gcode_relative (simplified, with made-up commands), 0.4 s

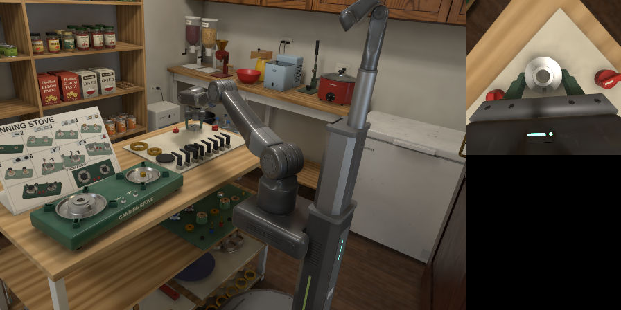R 826 -336 29, 28 -23 -93, -64 -77 0, 67. Base. Camera -493 1019 732, 55 -72 -42, -78 -63 7

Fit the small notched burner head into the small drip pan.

G91 G1 X-1.8 Y3.0 Z13.8 A0.0 B0.0 C0.0 S56.7
